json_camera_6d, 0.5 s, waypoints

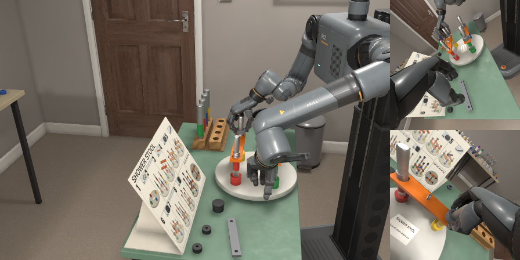R 182 -5 1615, 3 89 45, -100 0 6, 30, tips 15 23 123, 26 69 124, 6 70 124, -14 43 56. L 194 165 1157, 2 89 46, 15 45 -88, 49, tips 17 -14 123, 27 -79 125, 6 -79 125, -13 -40 67. Base. Camera 916, -3 -89 -46
{"right": {"position": [0.182, -0.005, 1.615], "rotation": [-0.054, 0.455, -0.889, -0.998, 0.001, 0.061], "gripper": 0.030, "thumb": [0.015, 0.023, 0.123], "index": [0.026, 0.069, 0.124], "middle": [0.006, 0.070, 0.124], "ring": [-0.014, 0.043, 0.056]}, "left": {"position": [0.194, 0.165, 1.157], "rotation": [0.989, -0.084, 0.121, 0.146, 0.449, -0.882], "gripper": 0.049, "thumb": [0.017, -0.014, 0.123], "index": [0.027, -0.079, 0.125], "middle": [0.006, -0.079, 0.125], "ring": [-0.013, -0.040, 0.067]}, "base": [0.000, 0.000, 0.000]}

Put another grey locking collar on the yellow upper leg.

{"right": {"position": [0.180, -0.005, 1.616], "rotation": [-0.510, 0.402, -0.761, -0.860, -0.213, 0.464], "gripper": 0.015, "thumb": [0.020, 0.049, 0.116], "index": [0.025, 0.058, 0.121], "middle": [0.006, 0.057, 0.120], "ring": [-0.013, 0.043, 0.056]}, "left": {"position": [0.193, 0.166, 1.157], "rotation": [0.989, -0.086, 0.120, 0.146, 0.449, -0.881], "gripper": 0.049, "thumb": [0.017, -0.014, 0.123], "index": [0.027, -0.080, 0.125], "middle": [0.006, -0.079, 0.125], "ring": [-0.013, -0.040, 0.067]}, "base": [0.000, 0.000, 0.000]}
